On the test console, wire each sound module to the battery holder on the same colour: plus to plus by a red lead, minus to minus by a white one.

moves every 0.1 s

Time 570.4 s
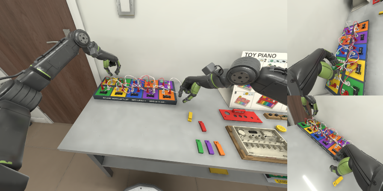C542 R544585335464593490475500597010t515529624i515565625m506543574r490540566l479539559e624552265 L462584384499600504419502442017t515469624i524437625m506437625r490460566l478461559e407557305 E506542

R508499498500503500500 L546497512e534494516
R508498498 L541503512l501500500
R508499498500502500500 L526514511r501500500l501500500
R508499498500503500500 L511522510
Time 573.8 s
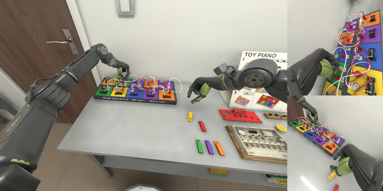C542 R553585334463593494484500599010t515529624i515565625m506543574r490540566l479539559e628553258 L472601395499600504419502442000t515457622i523447624m506446624r490460561l479460555e424562312 E506542

Lt500501500i500501500r500500497l500500498
Lt500502500i500501500r500499498l500499498
L499499499t500502501i499501499m499502499l500499499
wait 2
Li499501500
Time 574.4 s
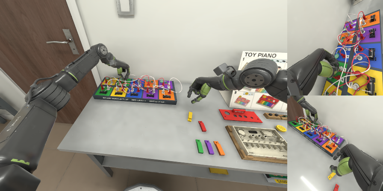C542 R553585334463593494484500599010t515529624i515565625m506543574r490540566l479539559e628553258 L472601395499600504419502442000t515459624i522447624m505446624r490459558l479459553e424562312 E506542

Lm499502500
Li499501500
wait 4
L499501499
L499504498
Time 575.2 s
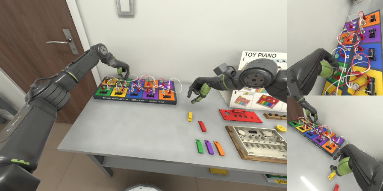C542 R553585334463593494484500599010t515529624i515565625m506543574r490540566l479539559e628553258 L472601395499600504419502442000t515460624i521448624m505447624r490459558l479459553e424563312 E506542

L499506498
L499505499t500499500
L499505499m499500499
L499506498i499501500
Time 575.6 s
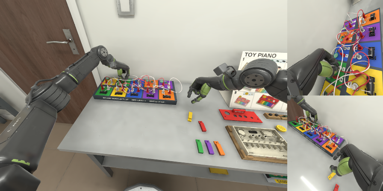C542 R553585334463593494484500599010t515529624i515565625m506543574r490540566l479539559e628553258 L472603395500600504419502442000t515459624i521448624m504449623r490459558l479459553e423564312 E506542

L498507498m499499500
L498508499m500496502
L498508499t500498500i499503499
hold
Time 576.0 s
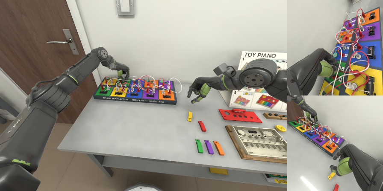C542 R553585335463593494484500599010t515529624i515565625m506543574r490540566l479539559e628553258 L472605395500600504419503442000t515459624i521447625m504449622r490459558l479459553e423565312 E506542

Lt501498500m501496503
Li500502499
Lt500510500i502493500m501490504r500501508l500502507
L498504499t499516500i504486500m501482504
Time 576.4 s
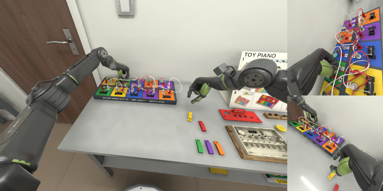C542 R553585335463593494484500599010t515529624i515565625m506543574r490540566l479539559e628553258 L471605396500600504419503442000t516460624i521446624m505449622r491460561l479460555e423565312 E506542

L499502499t499515500i504484501m502480505
L501500499t500506500i504488500m503481505
R500498499501501500500 L501496499t501500500i500499500m502494501
L500488498t500496500i499501500m500502499
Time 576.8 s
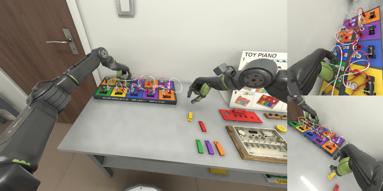C542 R553585334463593494485500599010t515529624i515565625m506543574r490540566l479539559e628553258 L472605395499600504419502442028t515473624i525431625m508428626r490460566l479461560e423565312 E506542

R499498498500500500500 L499481498t501491499i498504500m499508498r500500498l500499499
R499499499 L499474498t501485496i498506499m499510497r500500497l501500497
L500469498t501484495i499507498m499509497l501499497e501481501
L500465498t499507502i500501501m500499501r500500502l500500501
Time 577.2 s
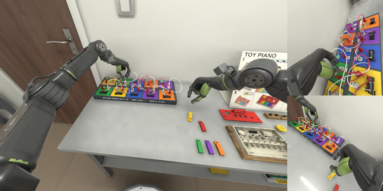C542 R553584334463593494485500599010t515529624i515565625m506543574r490540566l479539559e628553258 L472595395499600504419502442005t516458621i523437624m506439623r491460564l479461557e423559312 E506542

L499464497m500496502r500500502l500500502
L500477497
L500491499
Lt500502500
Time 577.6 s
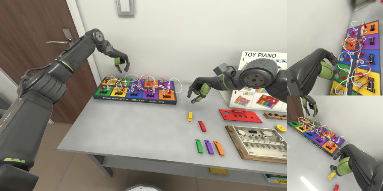C542 R553584334463593494485500599010t515529624i515565625m506543574r490540566l479539559e628553258 L471586395499600504419502441020t515470625i523436626m506435625r491460566l479461559e424554313 E506542

hold
R500499499 L502499495t500499500i500501500m500501500
R504499498500499500500 L514496480t500499500
R508499498500498500500 L526493463
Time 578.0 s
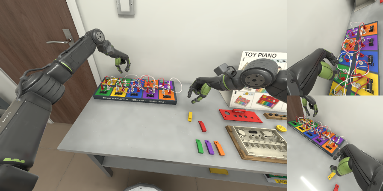C542 R554585334463593494484500599010t515529624i515565625m506543574r490540566l479539559e628553257 L474585391499600504419502441019t515470625i523436626m506436625r491460566l479461559e421555312 E506542

R511498498501497500500 L532491454
R511499498501497500500 L532494455
R511499498500497500500 L526506464499500500500
R511499499499497500500 L518518475
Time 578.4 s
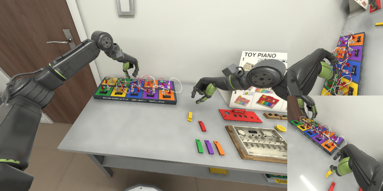C542 R559584334463593493480500598010t515529624i515565625m506543574r490540566l479539559e629553255 L487584374499600505419502441019t515470625i523437626m506436625r491460566l479461559e414557309 E506542

R511499499500497500500 L507527490e496510498
R510499498500497500500 L498530502
R510499498500497500500 L493526508
R510499498500497500500 L491522509
